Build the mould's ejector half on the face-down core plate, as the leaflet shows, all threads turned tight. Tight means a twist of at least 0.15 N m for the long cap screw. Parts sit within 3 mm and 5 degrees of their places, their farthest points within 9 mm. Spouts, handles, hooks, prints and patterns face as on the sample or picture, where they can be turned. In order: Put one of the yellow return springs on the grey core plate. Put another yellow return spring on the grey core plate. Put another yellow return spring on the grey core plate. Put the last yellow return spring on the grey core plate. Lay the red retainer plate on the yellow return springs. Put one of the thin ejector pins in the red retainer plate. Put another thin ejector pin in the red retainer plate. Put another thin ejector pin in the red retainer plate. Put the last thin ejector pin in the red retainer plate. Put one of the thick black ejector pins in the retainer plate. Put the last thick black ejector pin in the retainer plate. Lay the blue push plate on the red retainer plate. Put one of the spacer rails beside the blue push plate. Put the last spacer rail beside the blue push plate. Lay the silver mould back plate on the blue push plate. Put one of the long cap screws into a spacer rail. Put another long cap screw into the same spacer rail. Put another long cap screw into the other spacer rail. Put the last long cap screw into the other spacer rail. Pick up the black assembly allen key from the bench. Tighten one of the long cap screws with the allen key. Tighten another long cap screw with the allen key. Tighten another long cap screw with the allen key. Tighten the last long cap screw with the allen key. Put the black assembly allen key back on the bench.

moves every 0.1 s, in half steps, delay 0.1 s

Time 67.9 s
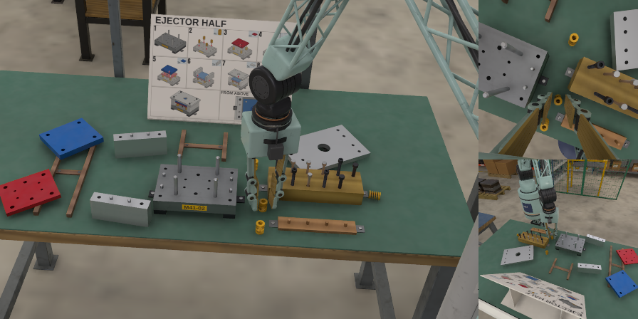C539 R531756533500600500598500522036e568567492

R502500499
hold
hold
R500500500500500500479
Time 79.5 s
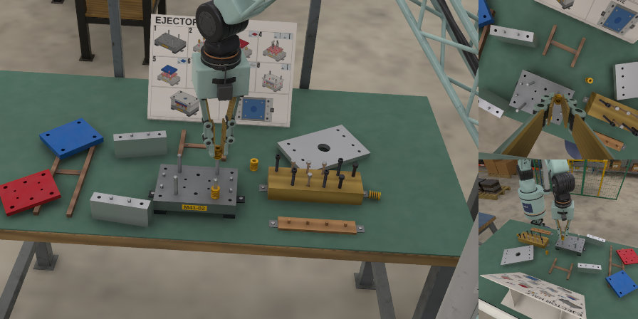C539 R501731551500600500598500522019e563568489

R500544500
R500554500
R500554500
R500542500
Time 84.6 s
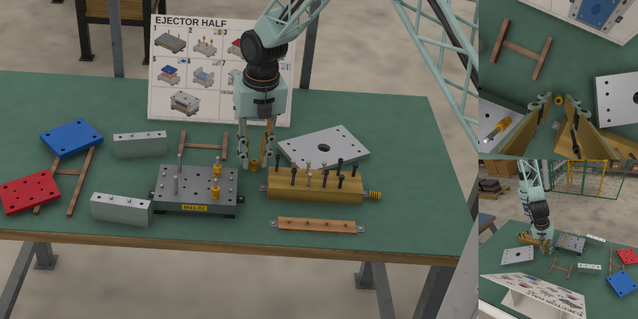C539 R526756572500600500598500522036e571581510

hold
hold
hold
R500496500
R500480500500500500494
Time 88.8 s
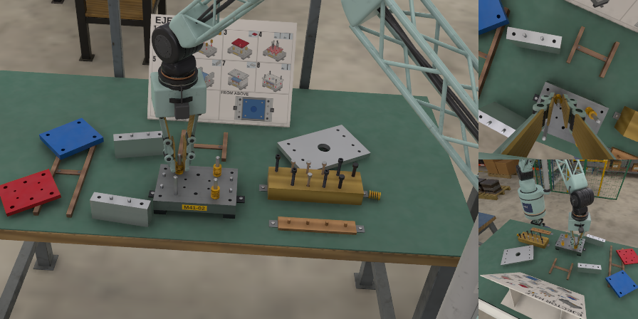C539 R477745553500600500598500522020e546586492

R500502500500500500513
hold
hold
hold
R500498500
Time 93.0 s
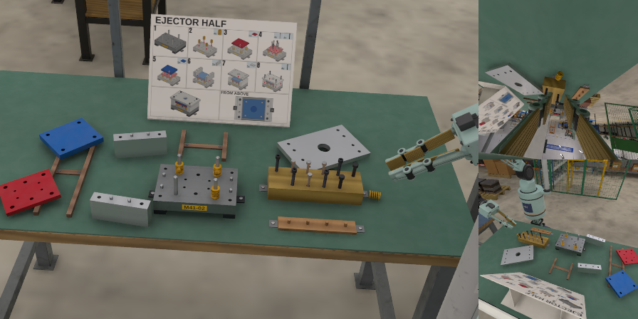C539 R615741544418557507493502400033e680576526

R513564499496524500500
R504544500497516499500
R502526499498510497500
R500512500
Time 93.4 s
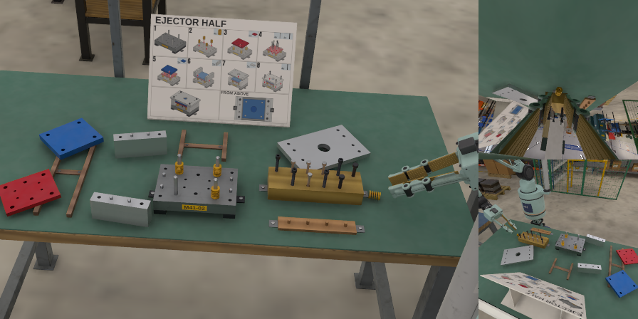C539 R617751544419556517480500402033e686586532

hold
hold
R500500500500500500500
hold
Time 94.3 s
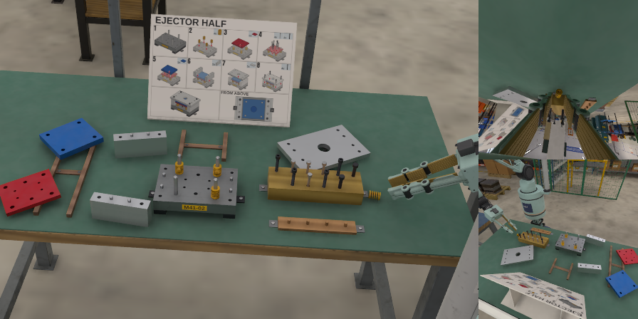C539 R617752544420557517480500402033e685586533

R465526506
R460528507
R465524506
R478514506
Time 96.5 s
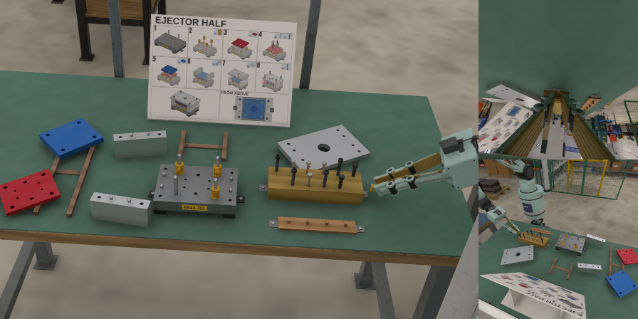C539 R608750546419557512484499401019e676584533

R492434498486468499500
R486426496484464500500
R476426495484462500500
R461434492482462496500
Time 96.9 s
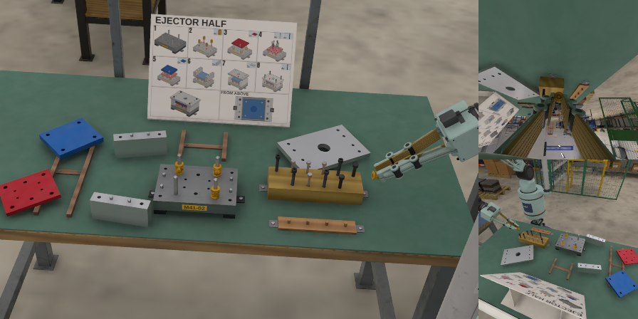C539 R605736545420559487508488401019e667572526

R448442490484462493500
R434458489487462489500
R427470489487462489500
R421484487486464487500
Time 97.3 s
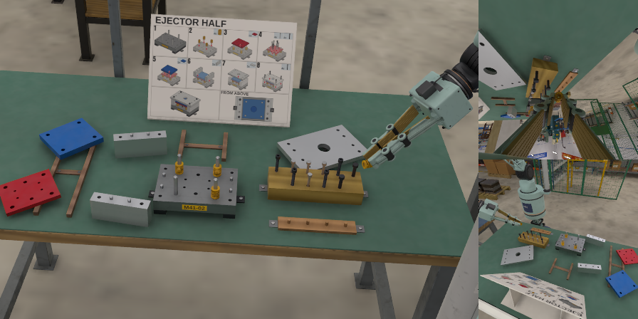C539 R593727543433563461532476408019e649568524

R421492487488464486500
R420498488493466483500
R420500488498466480500
R421500487501468477500
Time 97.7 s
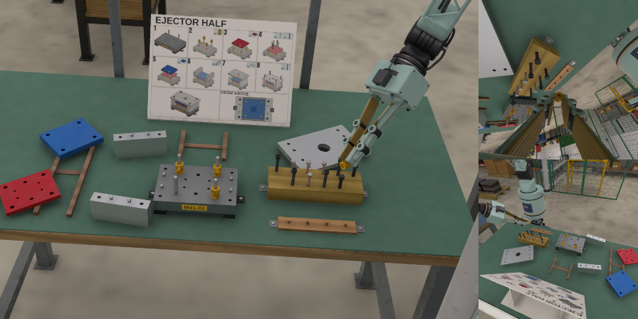C539 R577725541454567442550466421019e627571525

R421500487501468477500
R421500487503468477500
R420502488505470476500
R421500487510472476500
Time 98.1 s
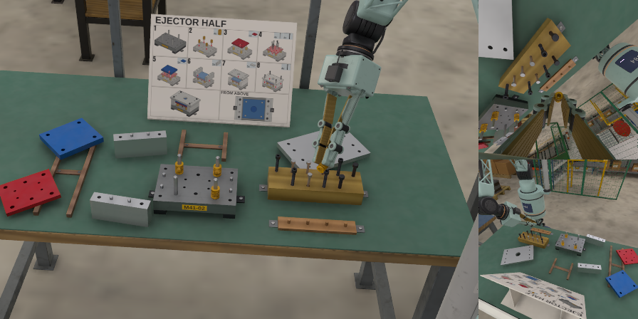C539 R561725538481574435560457433019e604573521

R421500490514472476500
R422500489517472477500
R422500489518472476500
R422500489522472478500
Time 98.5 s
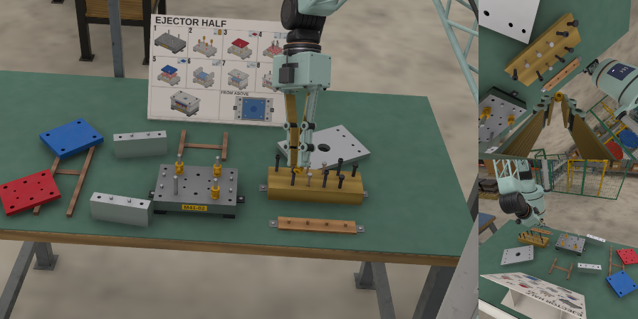C539 R545725536507581442565452441019e583575512

R421500490523474480500
R422500489527474482500
R421502490530476483500
R422500489531476485500
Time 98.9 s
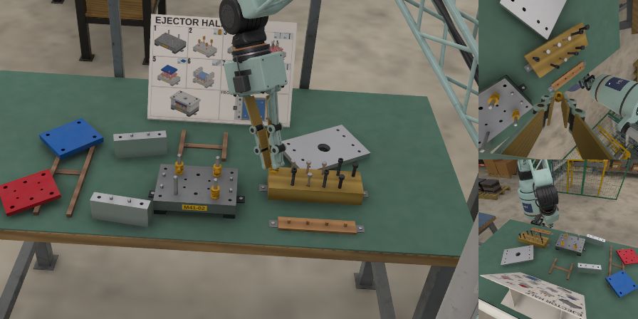C539 R529725534528587460569452445019e565576500

R421500490532476487500
R422500489534476490500
R422500489536478495500
R422498489538478499500
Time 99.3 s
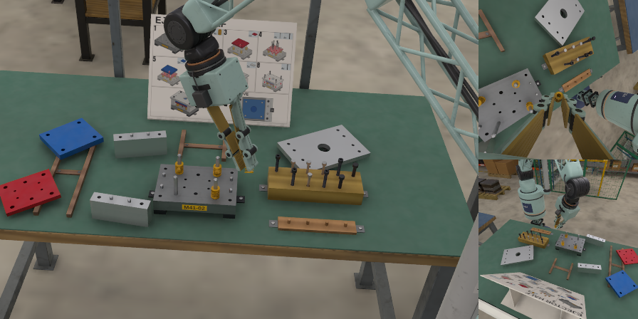C539 R513725532540590486574459447019e550576485

R422498492538478502500
R422500492538478502500
R422500492538478502500
R421500490536480507500
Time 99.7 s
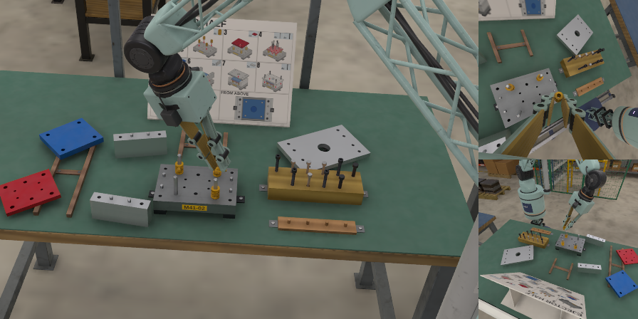C539 R497725530541590515581472449019e541574470

R421500490536480512500
R426500491534480515500
R431500491532480516500
R443502493527482515500
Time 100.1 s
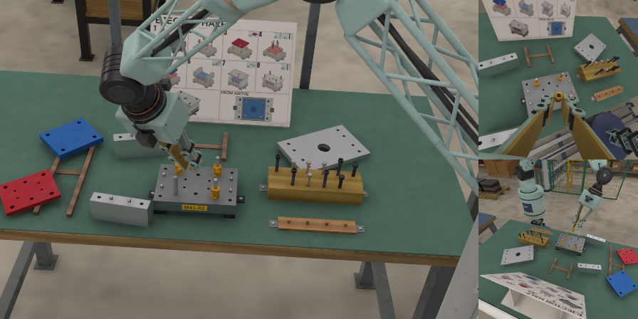C539 R481725528530586541589490456019e535573457

R458506494522486510500
R476510498514492508500
R491514500507496505500
R501510502504496502500
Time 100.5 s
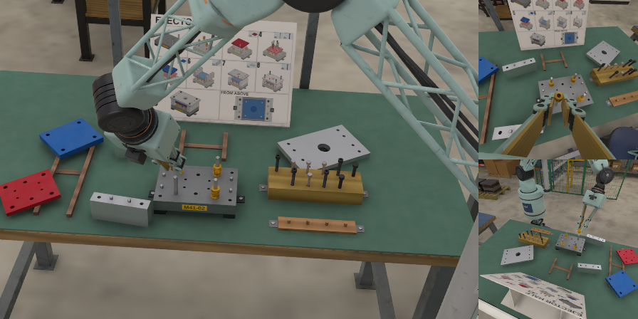C539 R475727527522582552592500461019e533573452

hold
R502498499500500500500
hold
hold
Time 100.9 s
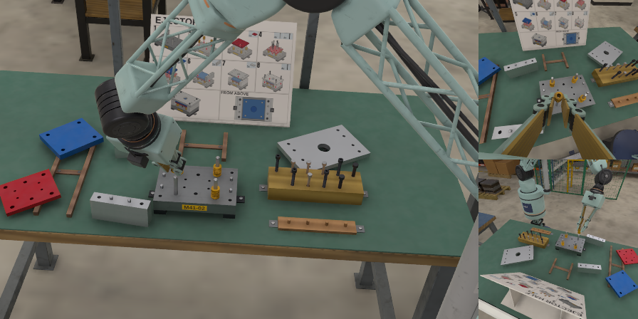C539 R475727527521582553593500462019e533573452

hold
hold
R500506500
R500512500
R500518500
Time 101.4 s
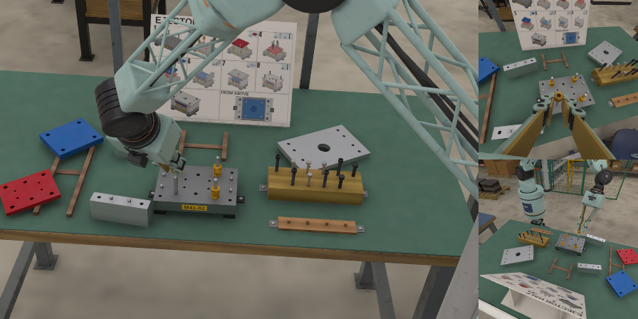C539 R475728527522582553593500462019e532574452

R501522497
R501522497
R500524500
R500532500
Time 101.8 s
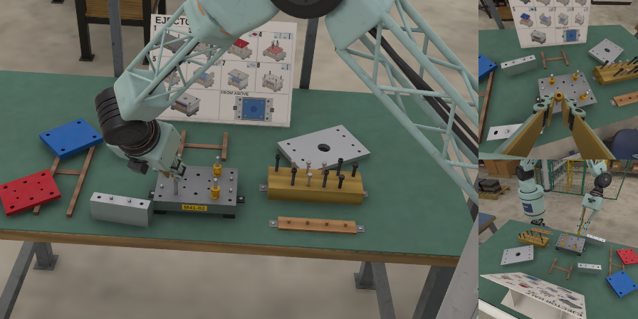C539 R475732527522582553593500462019e531576452

R500544500
R500554500
R500554500
R500544500
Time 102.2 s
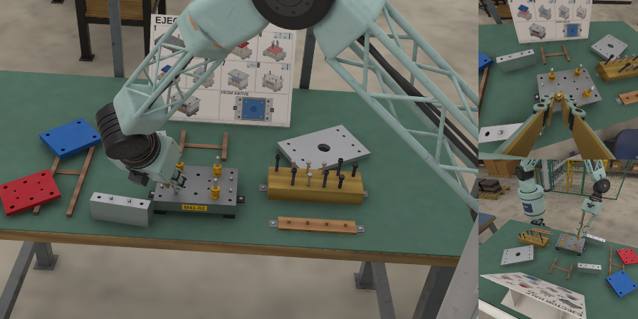C539 R475743527522582553592500462019e526582454

R499526498
R499512498
hold
hold
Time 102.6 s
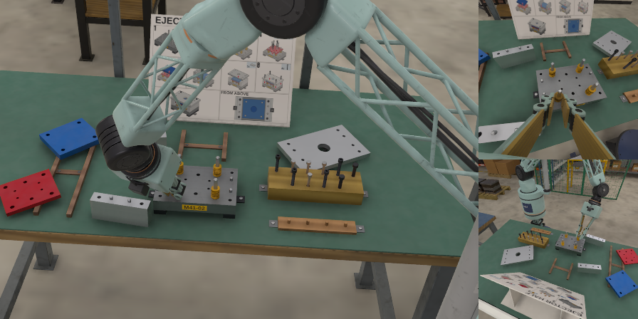C539 R475746527522582553593500462019e524585455

R500500500500500500500
hold
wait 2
R500500500500500500514
hold
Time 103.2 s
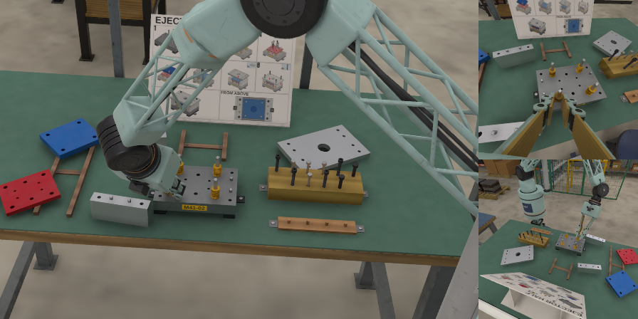C539 R475746527522582553593500462019e524584455

R500502500
R500502500498500501500
hold
hold
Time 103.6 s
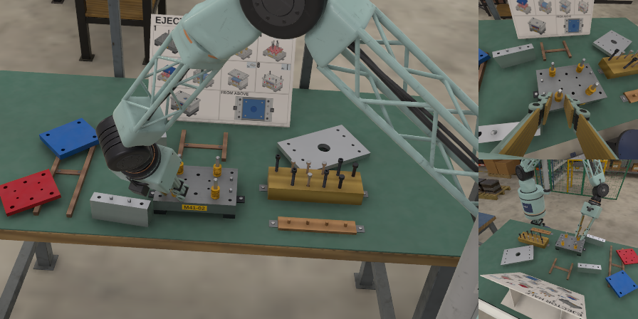C539 R475747527522582553593500462033e524585455

R500498500
R502492499
R502480499
R500462500
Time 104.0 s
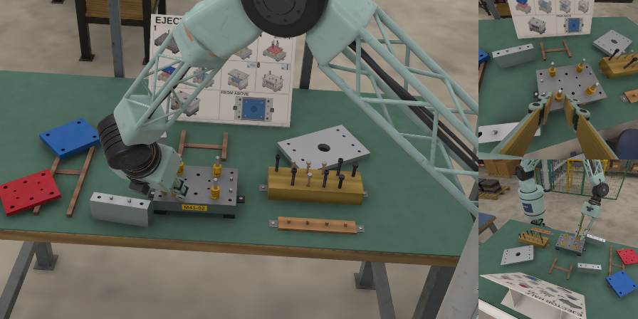C539 R475746527521582553593500462033e525584455

R500444500
R500440500
R500444500
R500462500
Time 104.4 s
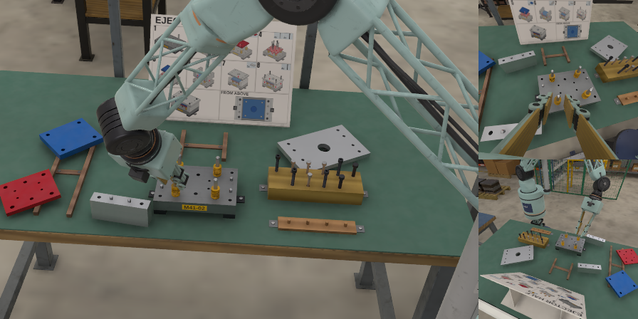C539 R475735527521582553593501462033e531576453

R500474500
R500490500
R498498501
hold
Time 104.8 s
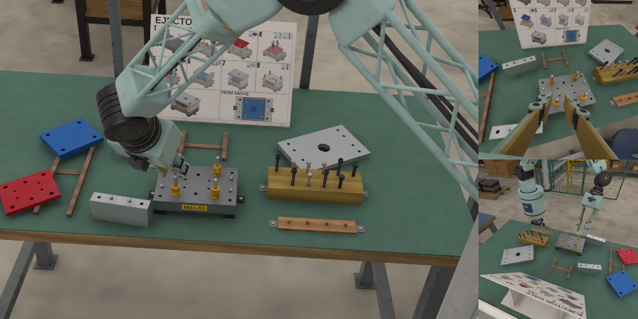C539 R475730527521582553593500462033e532574452

hold
hold
B500505500
B500515500
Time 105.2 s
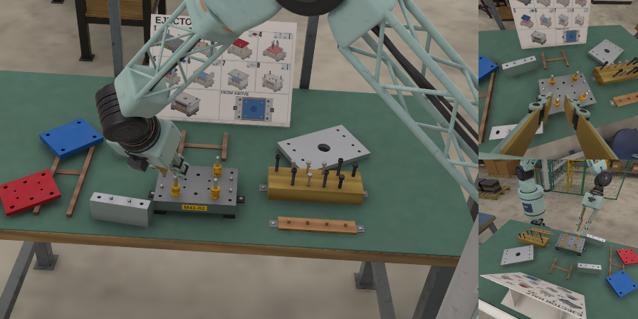C539 R475730527521582553593500462033e531575452

B500529500
B500541500
B500552500
B500558500
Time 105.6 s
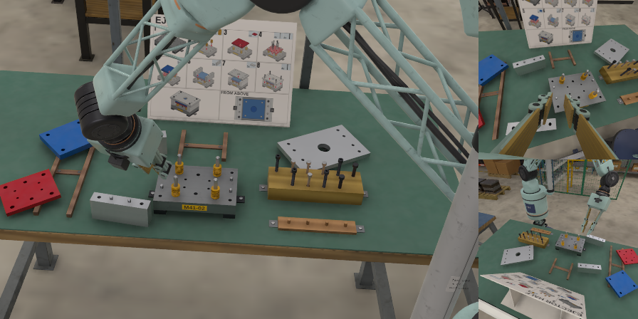C539 R460730528521582553593501463033e516574453

B500563500
B500563500
B500562500
B500556500
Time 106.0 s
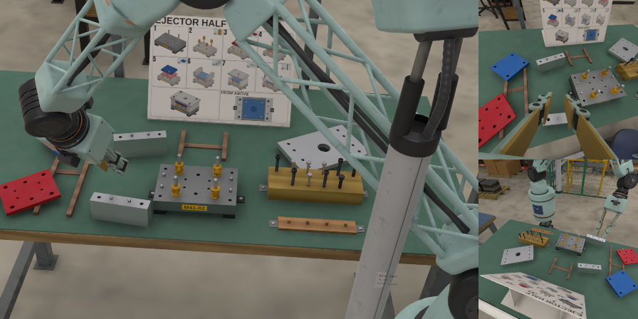C539 R434730529521582553593500462033e491575454

B500548500
B500537500
B500525500
B500512500
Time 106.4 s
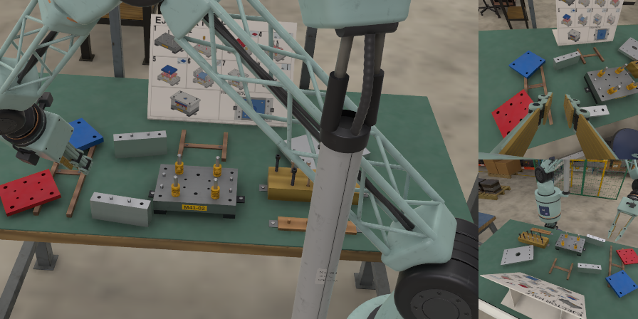C539 R417730529522582553592500462033e474575454

hold
hold
hold
hold
